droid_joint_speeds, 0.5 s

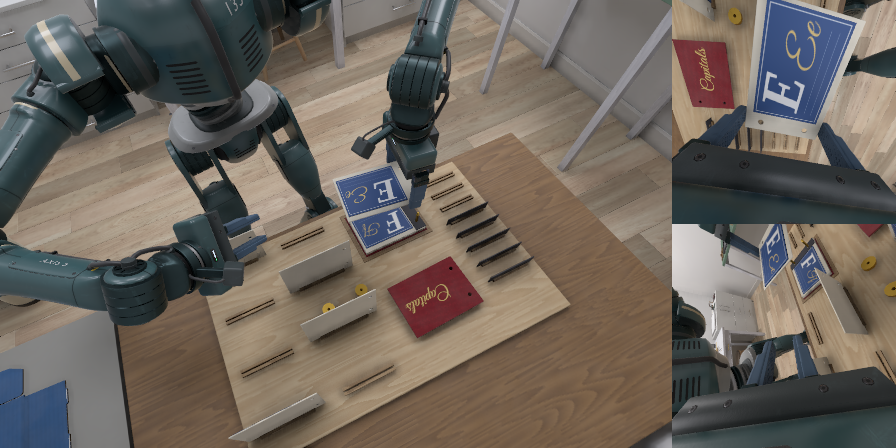R joints 82 53 -81 97 -42 75 -20, 417 -118 195, -31 76 -57, 71 -21 -67, 26. L joints 118 34 -119 98 111 -74 127, 473 155 164, 1 -1 -100, -95 32 -2, 99. Torso joints 388. Base. Camera 750 -141 700, -45 23 -86, 58 81 -8

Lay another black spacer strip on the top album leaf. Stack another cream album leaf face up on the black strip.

[0.04, 1.08, 0.13, 1.01, -0.71, -0.25, -0.64, 0.76, -0.20, -0.04, -0.17, 0.04, -0.20, 0.28, 0.31, 0.15, 0.000, 0.000, 0.000, 0.000]
